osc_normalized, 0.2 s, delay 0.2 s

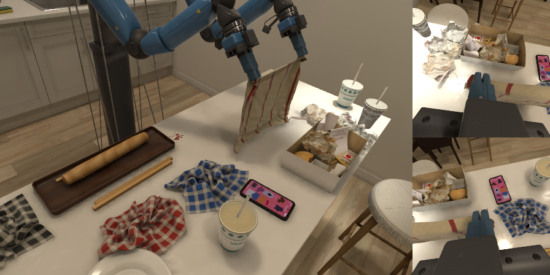R 689 -19 1233, 67 0 -75, 0 -100 -1, 3. L 693 274 1235, 67 -1 -74, -1 -100 1, 2. Base. Camera 1043 -650 1560, -49 61 -63, 73 67 9

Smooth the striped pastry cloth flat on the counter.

[0.000, 0.000, 0.000, 0.000, 0.000, 0.000, 0.91, 0.000, 0.000, 0.000, 0.000, 0.000, 0.000, 0.92, 0.000, 0.000, 0.000]
